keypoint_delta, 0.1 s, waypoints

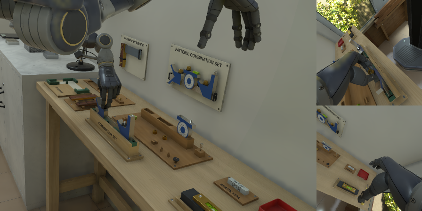R 150 92 681, 0 100 0, 83 0 56, 96, tips 15 -12 123, 21 106 124, 4 106 125, -13 107 122, -28 104 102. L -155 434 1132, 0 100 0, -41 0 91, 9, tips 15 -35 124, 24 -59 125, 6 -59 126, -10 -43 56, -22 -42 51. Base. Camera 534, 4 34 94, 99 -12 0

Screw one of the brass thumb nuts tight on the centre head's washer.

R500500499501500501501500501 L502500500518499492478499508t499482493i498507497m499510495r500500500l501501501 B500500500
